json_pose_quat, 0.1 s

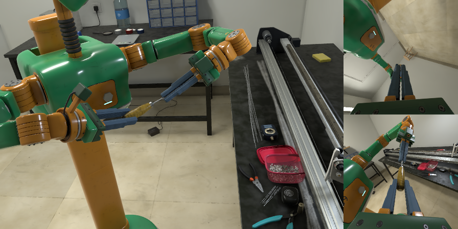R 323 1 294, -16 92 -37, 91 0 -41, 19. L 330 115 307, -27 -86 -43, 74 11 -67, 3. Camera 887 -262 661, -70 49 -52, 61 79 -9
{"right": {"position": [0.323, 0.001, 0.294], "rotation": [0.502, -0.660, -0.498, -0.254], "gripper": 0.019}, "left": {"position": [0.330, 0.115, 0.307], "rotation": [0.115, 0.419, 0.735, -0.520], "gripper": 0.003}}

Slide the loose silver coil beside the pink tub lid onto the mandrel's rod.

{"right": {"position": [0.323, 0.002, 0.294], "rotation": [0.503, -0.658, -0.499, -0.254], "gripper": 0.000}, "left": {"position": [0.330, 0.114, 0.308], "rotation": [0.116, 0.419, 0.736, -0.520], "gripper": 0.000}}
